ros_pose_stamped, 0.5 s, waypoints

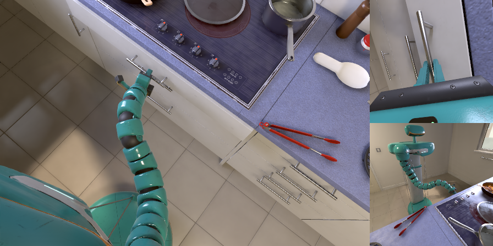R 635 301 34, 81 34 -47, 50 0 86, 12. Camera 248 -110 1054, 29 15 -94, 61 -79 6
pose: {position: {x: 0.6352, y: 0.3010, z: 0.0340}, orientation: {x: 0.544, y: 0.664, z: 0.452, w: 0.242}}
gripper: {position: 0.0116}

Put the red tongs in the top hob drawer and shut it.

pose: {position: {x: 0.5369, y: 0.3014, z: 0.0337}, orientation: {x: 0.542, y: 0.664, z: 0.454, w: 0.243}}
gripper: {position: 0.0000}
